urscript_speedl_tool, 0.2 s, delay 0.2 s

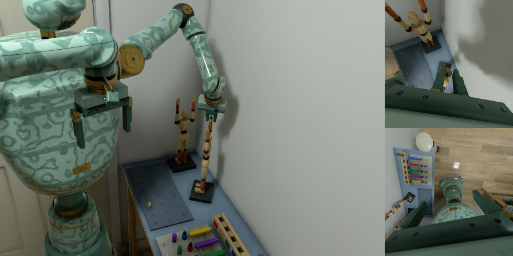R -176 435 671, 0 100 0, -74 1 -67, 110. L 133 693 1244, 7 92 37, 98 0 -18, 19. Base. Camera 1080, 4 51 86, 100 -7 0

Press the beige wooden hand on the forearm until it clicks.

speedl(in_tool([0.000, 0.000, 0.000, 0.00, 0.00, 0.00]), a=5) # right
rq_move(0) # right
speedl(in_tool([0.035, -0.002, -0.077, 0.00, 0.00, 0.00]), a=5) # left
rq_move(210) # left
set_base([0.000, 0.000, 0.00])
